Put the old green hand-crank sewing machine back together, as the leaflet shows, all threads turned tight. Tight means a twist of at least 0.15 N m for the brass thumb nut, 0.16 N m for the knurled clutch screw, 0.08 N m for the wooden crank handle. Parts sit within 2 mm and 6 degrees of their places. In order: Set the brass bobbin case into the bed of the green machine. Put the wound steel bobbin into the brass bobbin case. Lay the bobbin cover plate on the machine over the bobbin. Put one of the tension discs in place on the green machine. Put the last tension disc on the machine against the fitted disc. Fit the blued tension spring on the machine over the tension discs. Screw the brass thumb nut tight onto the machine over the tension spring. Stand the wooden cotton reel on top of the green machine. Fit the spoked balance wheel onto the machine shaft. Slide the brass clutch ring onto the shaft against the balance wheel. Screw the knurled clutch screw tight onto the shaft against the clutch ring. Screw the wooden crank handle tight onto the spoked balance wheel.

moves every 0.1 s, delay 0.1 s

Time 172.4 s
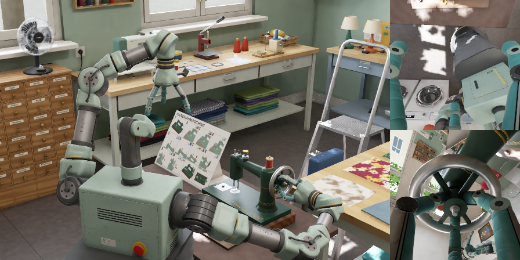C522 R586740702438499579422513439027t500479646i518511646m481511646e583746598 L473655685500600500594500466142t500582647i571459647m429459647e412626667

R498499500538501454500
R498498501531500463500
R497499501523500473500
R497498502513500484500
R496499502
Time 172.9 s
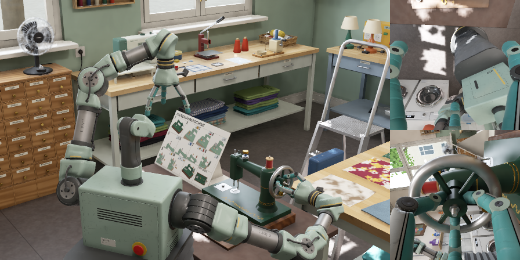C522 R586740703438499578455582465027t500479646i518511646m481511646e582749599 L473655685500600500594500466142t500582647i571459647m429459647e412626667

R496498503
R496498503
hold
hold
hold
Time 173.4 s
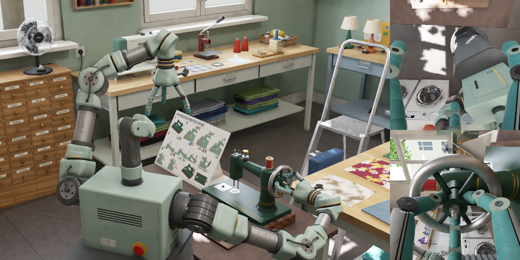C522 R585740703438499578460587469027t500479646i518511646m481511646e582749600 L474655685500600500594500466142t500582647i571459647m429459647e412626667

hold
Rt500513494i483489491m518491491
Rt500499500i499500500m501500500
Rt500498500i501501500m499501500
Rt500498500i502501500m498501500
Rt500497500i503502500m498502500
R498498500t500494500i507504500m495503500
Rt500493500m495503500
Rt500495500i505502500
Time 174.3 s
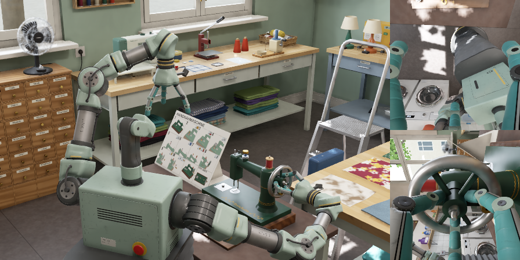C522 R585740704438499578460586469037t500474646i522514647m477514646e582749600 L473655685500600500594500466142t500582647i571459647m429459647e412626667

Rm499501500
hold
R500498497
R503498494
R508498487
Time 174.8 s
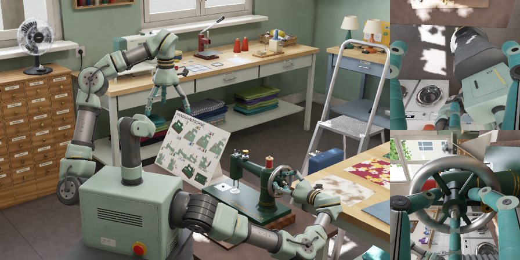C522 R585740704438499578460586469046t500469646i527516647m473516646e582749600 L473655685500600500594500466142t500582647i571459647m429459647e412626667

R514498480
R518498474
R520498472e504495488
R516498477
R508498487
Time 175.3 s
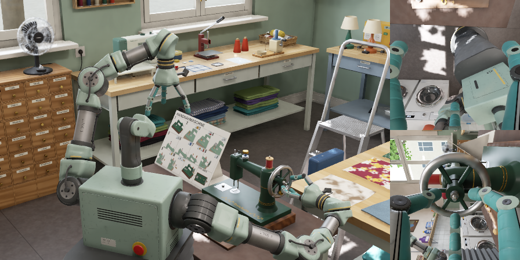C522 R593740694438499579460586469046t500469646i527516647m473516646e583747595 L474655685500600500594500466142t500582647i571459647m429459647e412626667

R502498495500500499500
hold
hold
hold
Rt500498501i502501501m498501501
Rt500485505i512507504m487507504
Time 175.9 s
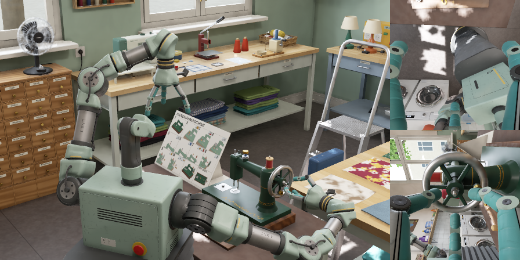C522 R594740692438500579461587469046t500469646i527516647m473516646e584746593 L473655685500600500594500466142t500582647i571459647m429459647e412626667

Rt500471505i528516504m471516504
Rt500458500i537521500m463521500
Rt500463496i533519496m467519496
Rt500478495
Rt500490497
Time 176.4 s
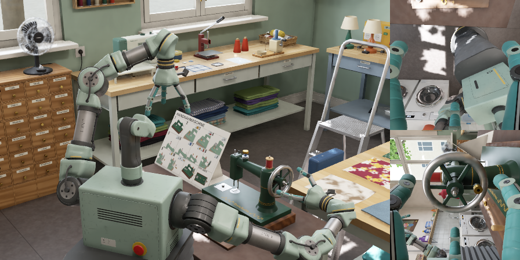C522 R594740692438500579460587469135t500423648i565538649m435538649e584746593 L473655685500600500594500466142t500582647i571459647m429459647e412626667

hold
Rt500498500
hold
hold
R487497492499500499500t500512500i493496500m507496500
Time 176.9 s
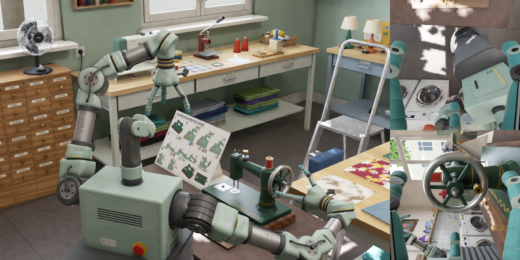C522 R594740692438500579460587469142t500417647i571541647m429541647e584746593 L473655685500600500594500466142t500582647i571459647m429459647e412626667

R474495484497500498500t500513500i490494500m511494500
R459492473495500496500i490494500m510494500
R448490468493500494500t500507500i491495500m509495500
R438491472489500491500t500506500i490495500m510494500
R432493482485499487500t500506500i490495500m510494500
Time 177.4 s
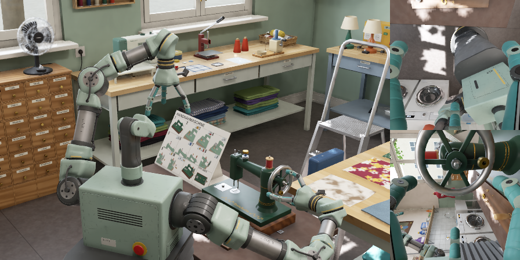C522 R580738684439508579465586463118t500432647i558533647m442534647e584747579 L474655685500600500594500466142t500582647i571459647m429459647e412626667

R434496495481499485500t500506500i491495500m510494500e514462487
R440499505480499484500t500506500i491494500m510494500e515464509
R445501510479499483500t500507500i490494500m510494500e513473527
R448504513480500483500t500508500i490494500m510494499
R450506515480500483500t500509500i490494496m510494494
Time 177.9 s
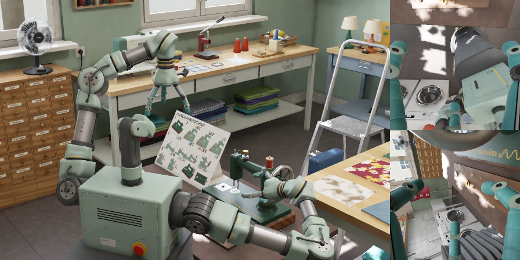C522 R554739684444544570484577439089t500442647i544525647m457525647e588734573 L473655685500600500594500466142t500582647i571459647m429459647e412627667

R449512520480501483500t500509499i490494491m510494490
R447519527480501483500t500508500i490494488m511494487
R445525533479501483500t500511495i490494489m509495491
R444529536479500482500t500512492i496498494m504498495
R445530536479500482500t500512489i496498497m503498498
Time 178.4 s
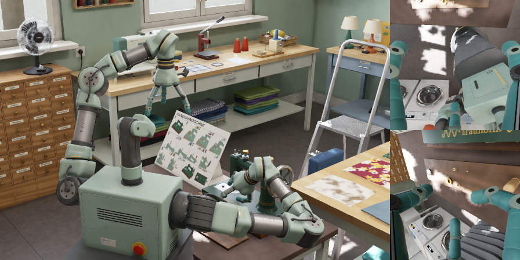C522 R531748695459575551501556417054t500457644i528516634m473516633e588732604 L474655685500600500594500466142t500582647i571459647m429459647e412626667

R444531536480500482500t500512490
R444531535480500482500t500509497i495497497m507496497
R444532535480500482500t500497503i499499500m501500500
R445532535480500483500t500498500
R447531534481500483500t500500496
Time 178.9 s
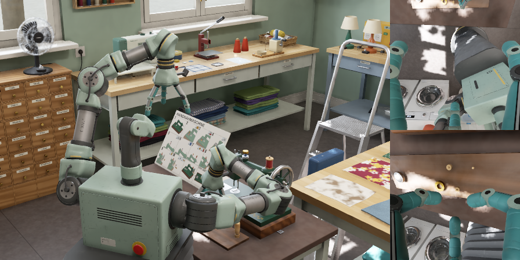C522 R508764711481595523512525404041t500468637i524514632m477513631e569726645 L473655685500600500594500466142t500582647i571459647m429459647e412626667

R452527530483500485500t500504496m498501501
R461522524486500488500t500505497i492496496m507496496
R473514516491500492500t500501499i500501500m499500500
hold
Rt500499500i504502502m496502502
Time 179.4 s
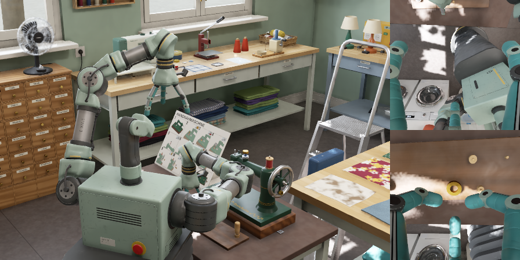C522 R492774722499600500514500401037t500471632i522513631m478513631e540719668 L473655685500600500594500466142t500582647i571459647m429459647e412626667

R500499499
hold
hold
hold
hold
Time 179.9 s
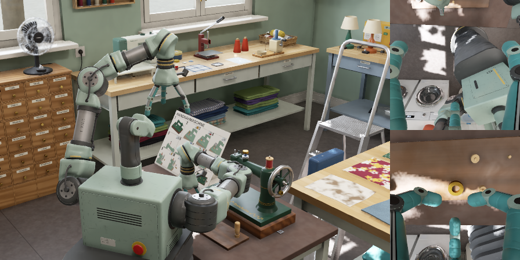C522 R491775722499600500514500401041t500471632i525514633m475514632e538719669 L473655685500600500594500466142t500582647i571459647m429459647e412626667

R500499499
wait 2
R501508499
R500517498
R500525498500501499500
R500526499e494522498
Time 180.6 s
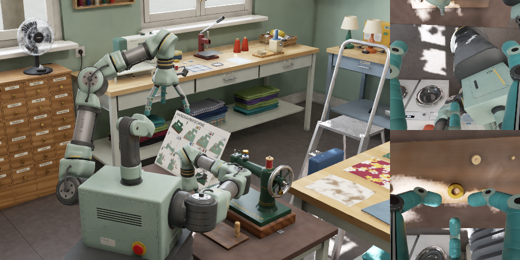C522 R491779722499600500514500401041t500471632i525514633m475514632e538720669 L473655685500600500594500466142t500582647i571459647m429459647e412626667

R500526498e494521498
R500524498
R500518498
R500513499500500500500
R500506499
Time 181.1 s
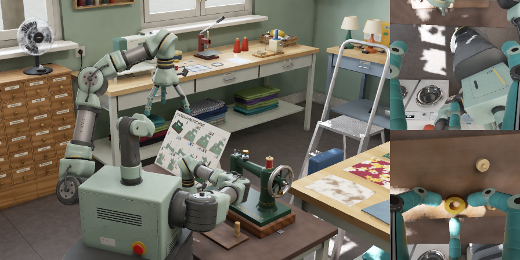C522 R492789722500600500514500401041t500471632i525514633m475514632e536728668 L473655685500600500594500466142t500582647i571459647m429459647e412626667

hold
hold
Rt500505500i496498500m503498500
Rt500506500m504498500
Ri496498500m504498500
Rt500504500i496498500m504498500
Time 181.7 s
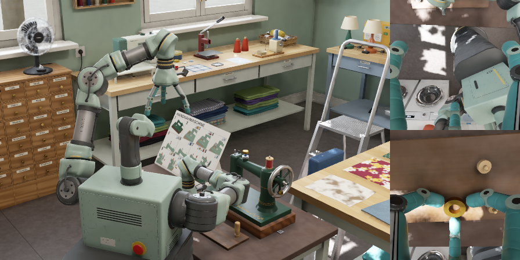C522 R492790722500600500513500401034t500475632i522513632m478513632e536729667 L473655685500600500594500466142t500582647i571459647m429459647e412626667

Ri496497500m504498500
Rt500502500i496497500m504498500
Rt500503500i496497500m504498500
Rt500499499i499499499m501499499
Rt500501498i496498497m504498497
Rt500502498i495498497
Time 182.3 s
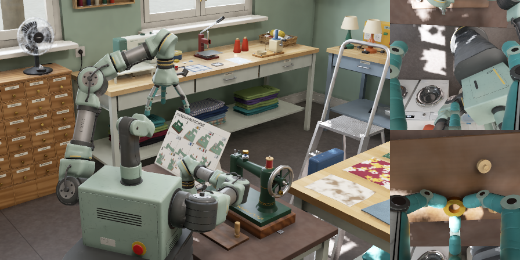C522 R492790722500600500513500401028t500477632i519510633m481511633e536729667 L473655685500600500594500466142t500582647i571459647m429459647e412626667

Rt500504499m505497498
Rt500503499
Ri496498498
R500494499i496497498
R500489499
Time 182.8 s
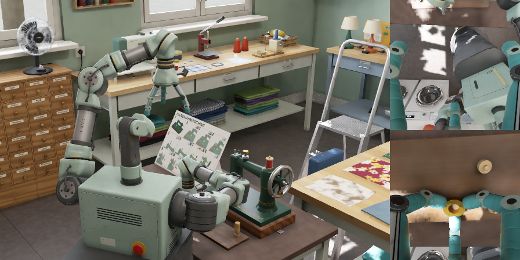C522 R492790722500600500514500401026t500478632i518510632m482510632e536729667 L473655685500600500594500466142t500582647i571459647m429459647e412626667

R503480497501500501500
R507473492503500502500
R520469480507500506500
R533469468512500509500
R544470459515500513500e575514446
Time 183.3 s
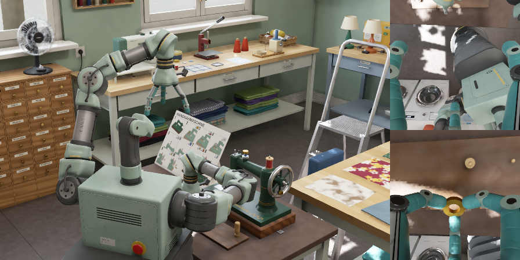C522 R495781718496600505514506401026t500478632i518510632m482510632e543726665 L473655685500600500594500466142t500582647i571459647m429459647e412626667

R548470455517500514500
R550471453517500515500
R549471453518500514500
R549471453518500514500
R548471455518500515500
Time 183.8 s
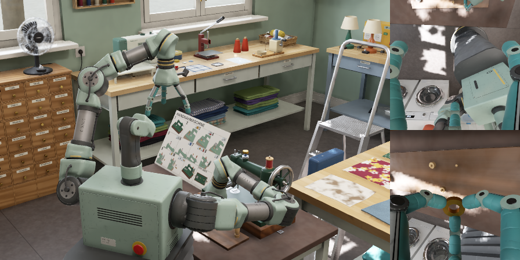C522 R516769699476592531509534407026t500478632i518510632m482510632e574732636 L474655685500600500594500466142t500582647i571459647m429459647e412626667

R552473459518500516500
R555475464519499516500
R561477473521499517500
R563478480522500518500
R564480486522501518500
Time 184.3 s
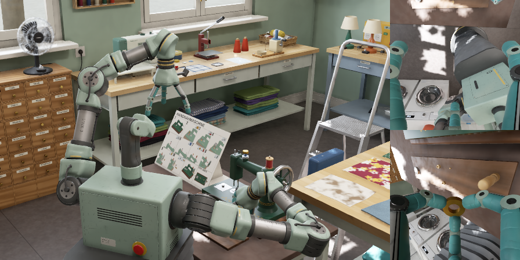C522 R539757683456571555498561421026t500478632i518510632m482510632e590732591 L474655684500600500594500466142t500582647i571459647m429459647e412626667

R562481489521501517500
R562482490521501517500e497492463
R564481491522501517500e493511474
R565481495523501518500e491531493
R565480502523500518500i497497499m503497498e490543513
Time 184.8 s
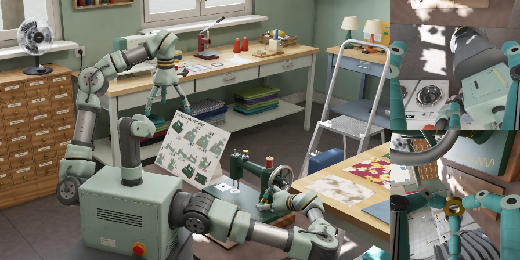C522 R567749679443537573479580444026t500478632i518510632m482510632e590725567 L473655685500600500594500466142t500582647i571459647m429459647e412627667

R558482516521500516500
R548484531517500513500
R534486538512499509500
R522488536508499506500
R512491525505499504500
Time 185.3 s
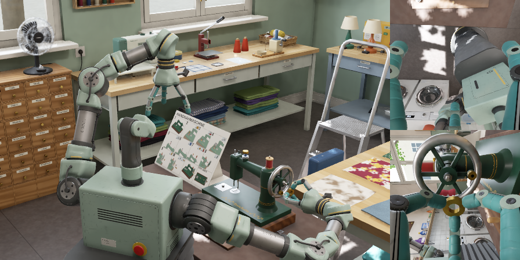C522 R591742688439504579462586466026t500478632i518509633m482510632e586741581 L474655685500600500594500466142t500582647i571459647m429459647e412627667

hold
hold
R498498500500501500500
hold
hold
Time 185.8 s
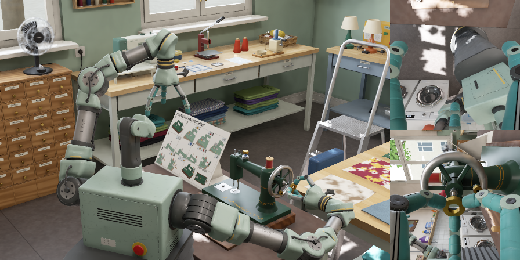C522 R593740693438500579460586469026t500478632i518509633m482510632e586742591 L473655684500600500594500466142t500582647i571459647m429459647e412626667

R491498507
R484497514
R480497520
R481497520
R484498516
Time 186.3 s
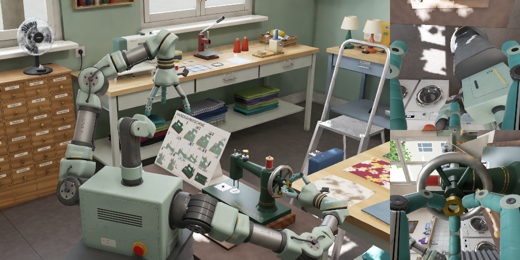C522 R589740698439500579460586469026t500478632i518509633m482510632e585744593 L473655685500600500594500466142t500582647i571459647m429459647e412627667

R489498510
R494498505
hold
hold
hold
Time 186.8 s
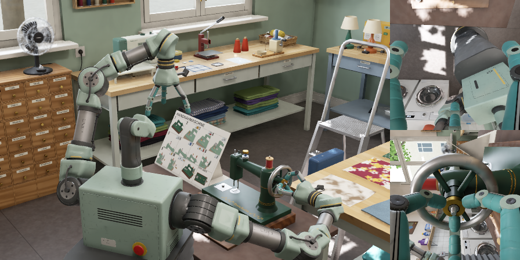C522 R586740702439500579460586469026t500478632i518509632m482510632e584745596 L474655685500600500594500466142t500582647i571459647m429459647e412627667

Ri496498498m503496498
Ri497498498m502497498
Rt500501500i499499500m501499500
Rt500499500i501500500m500501500
Rt500498500i502501500m498502500
Rt500496500i503502500m497502500
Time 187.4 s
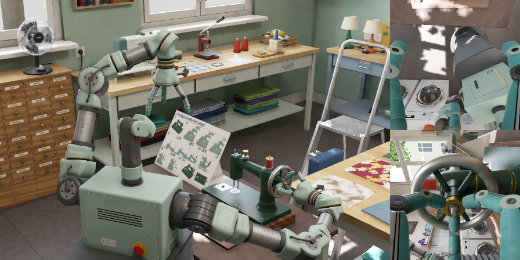C522 R586740702439500579460586469027t500477632i518510632m482510632e584745596 L474655685500600500594500466142t500582647i571459647m429459647e412627667

Rt500495500i504502500m496502500
Rt500494500i507505501m492504501
Rt500496500m493504501
Rt500498500m496503500
Ri501501500m499501500
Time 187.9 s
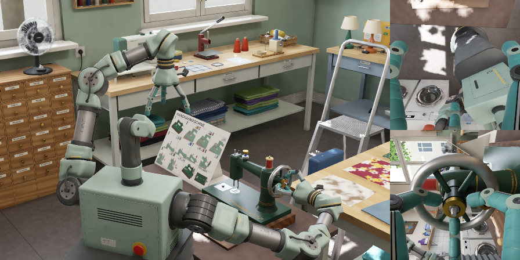C522 R586740703439500579460586469042t500470632i525514633m475514633e584745596 L473655685500600500594500466142t500582647i571459647m429459647e412627667

R499499498
R501499495
R505498491
R511498483
R514497475499500499500
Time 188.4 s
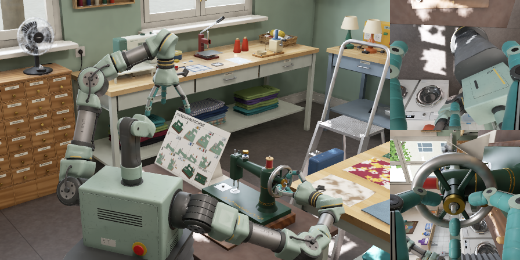C522 R587740701439500579460586469044t500470632i526515633m474515632e584745595 L473655685500600500594500466142t500582647i571459647m429459647e412627667

R499494467495500495500
R477490462489500491500
R453487463484499487500
R439486469481499485500
R434490481478499482500
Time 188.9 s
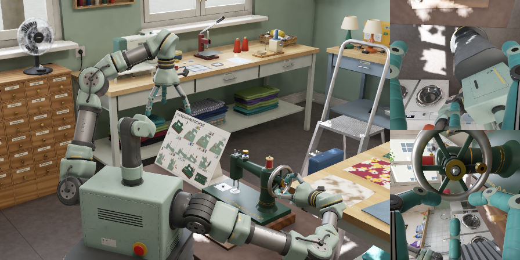C522 R581738687440518578469585457044t500470632i526515633m474515632e588737578 L474655684500600500594500466142t500582647i571459647m429459647e412627667

R434497492475499480500
R438502502474499479500
R443505508474500479500
R445508513473501478500
R445513520472501477500
